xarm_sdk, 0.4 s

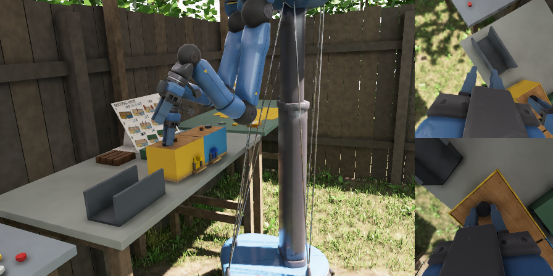R 448 151 154, 19 9 -98, 43 -90 0, 32. L 450 433 306, 51 16 -85, 31 -95 0, 32. Base. Camera 341 1495 505, -4 -97 -25, -100 6 -6
right.set_servo_cartesian([447.9, 151.2, 153.9, 179.8, -11.9, 25.5])
right.set_gripper_position(285)
left.set_servo_cartesian([449.7, 432.9, 305.5, 179.9, -32.2, 17.9])
left.set_gripper_position(293)
base.move(0.0, 0.0, 0.0)

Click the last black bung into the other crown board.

right.set_servo_cartesian([449.5, 151.3, 152.0, 180.0, -11.8, 25.4])
right.set_gripper_position(412)
left.set_servo_cartesian([451.0, 433.2, 304.8, 179.9, -32.1, 17.9])
base.move(0.1, 0.1, 0.0)
